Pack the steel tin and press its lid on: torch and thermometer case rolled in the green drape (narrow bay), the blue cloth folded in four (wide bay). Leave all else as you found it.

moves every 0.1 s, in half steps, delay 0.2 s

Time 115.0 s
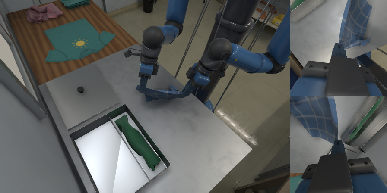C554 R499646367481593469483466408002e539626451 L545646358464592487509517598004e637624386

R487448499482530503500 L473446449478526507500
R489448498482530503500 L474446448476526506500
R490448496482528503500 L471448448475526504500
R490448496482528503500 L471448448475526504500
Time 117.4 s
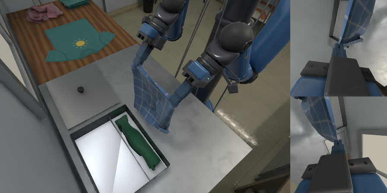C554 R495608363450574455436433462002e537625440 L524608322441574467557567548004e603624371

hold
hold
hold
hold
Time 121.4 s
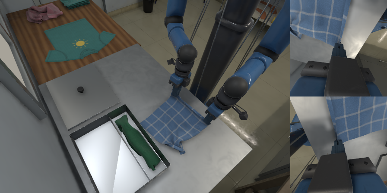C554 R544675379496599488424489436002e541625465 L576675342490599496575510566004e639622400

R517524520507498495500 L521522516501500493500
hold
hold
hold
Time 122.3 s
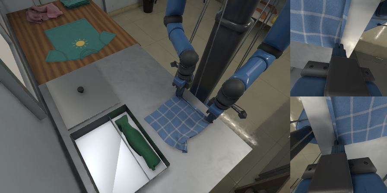C554 R549680383500600492424494436002e540625467 L581681346495600497576506565004e642620402

hold
L500500500
hold
L500498500
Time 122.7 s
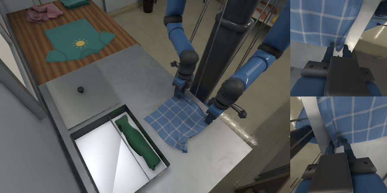C554 R549681383499600492424494435032e540625467 L581681346496600497575505566032e642620402

R501480501 L501480501
R503458503500502500500 L499456501500502500500
R501462501501522499500 L469450496500520503500
R500480500503546497500 L433458489499544507500
R497494497503558497500 L408470483499558507500
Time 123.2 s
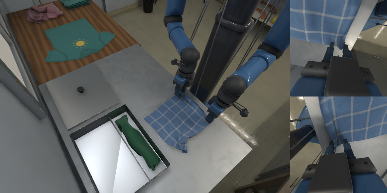C554 R549675383499600492423494437032e540625466 L580675346496600497577506564032e641621400

R494502498503562497500 L397480481498562506500
R494504498503564497500 L394486484498564506500
R496504499503564497500 L396490491499566504500
R497504500501564499500 L397496499499566501500
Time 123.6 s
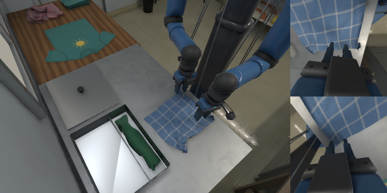C554 R548674383498600495403497477032e540625465 L560669342489599498596511525032e628625387

R497504500501564499500 L399504509497564500500
R497506500503564497500 L402514517496564496500
R496506499503564497500 L402524526494564492500
R496504499503562497500 L404526530494562492500
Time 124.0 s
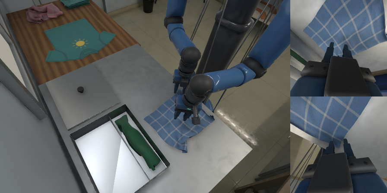C554 R548675383498600497403499525032e541626463 L537669343490599502596510475032e610625376

R496504499503562497500 L408526528494560492500
R497504500501552499500 L425522525495550493500
R499502499500536497500 L444516518497536495500
R501500499499520499500 L469508510497520497500
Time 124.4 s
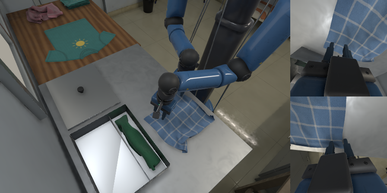C554 R547676383500600500425500567032e541626462 L516675349498600501575502434032e592621372

R501500499500508500500
hold
L501500499
hold
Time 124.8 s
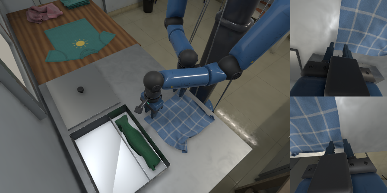C554 R546677383500600500435500576032e541626462 L511676351500600499566499424032e588620372

R500512503500496500500 L500512500
R499526504500494500500 L499526499
R499532504500494500500 L499534499
R500530503500494500500 L500530500
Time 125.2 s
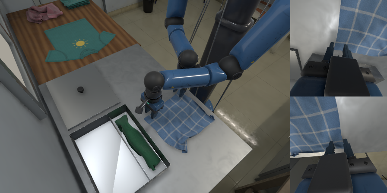C554 R547678383500600500434500575032e541626462 L511678351500600499566499425032e588620372

R500520503 L500520500
R500508503500498500500
R500506503
hold
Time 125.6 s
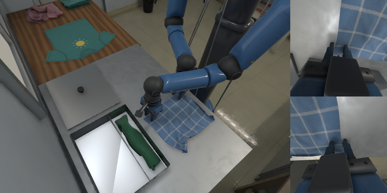C554 R547683383500600500431501573032e541626463 L510683351500600499566499425032e587620372

R499506501501500501468 L501504499503500500468
R503506500 L503504497
R505506497 L505504494
R505506494 L508504494
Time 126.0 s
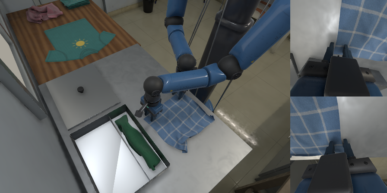C554 R547683383500600499431501572032e541626463 L510683350500600500566500425032e587620372

R504506496 L508504494
R505506497 L505506494
R507506495 L505506494
L507506495
